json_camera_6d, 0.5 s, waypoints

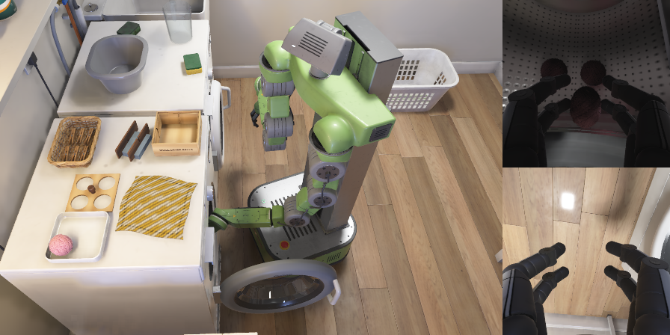R 60 -237 2064, -1 58 81, -98 15 -12, 50, tips 18 -33 146, 18 33 147, -18 33 147, -18 -33 146. L -281 329 1733, -63 49 60, -4 -79 61, 39, tips 18 27 147, 18 -28 147, -18 -28 146, -18 28 146. Base. Camera 1914, 0 -61 -79
{"right": {"position": [0.060, -0.237, 2.064], "rotation": [0.193, 0.798, -0.572, -0.981, 0.152, -0.119], "gripper": 0.050, "thumb": [0.018, -0.033, 0.146], "index": [0.018, 0.033, 0.147], "middle": [-0.018, 0.033, 0.147], "ring": [-0.018, -0.033, 0.146]}, "left": {"position": [-0.281, 0.329, 1.733], "rotation": [-0.778, -0.362, -0.514, -0.036, -0.791, 0.611], "gripper": 0.039, "thumb": [0.018, 0.027, 0.147], "index": [0.018, -0.028, 0.147], "middle": [-0.018, -0.028, 0.146], "ring": [-0.018, 0.028, 0.146]}, "base": [0.000, 0.000, 0.000]}

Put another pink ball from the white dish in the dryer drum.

{"right": {"position": [0.060, -0.237, 2.064], "rotation": [0.193, 0.797, -0.572, -0.981, 0.151, -0.119], "gripper": 0.051, "thumb": [0.018, -0.034, 0.146], "index": [0.018, 0.033, 0.147], "middle": [-0.018, 0.033, 0.147], "ring": [-0.018, -0.034, 0.147]}, "left": {"position": [-0.300, 0.359, 1.785], "rotation": [-0.792, -0.353, -0.498, -0.030, -0.792, 0.610], "gripper": 0.039, "thumb": [0.018, 0.028, 0.147], "index": [0.018, -0.028, 0.147], "middle": [-0.018, -0.019, 0.144], "ring": [-0.018, 0.019, 0.144]}, "base": [0.000, 0.000, 0.000]}
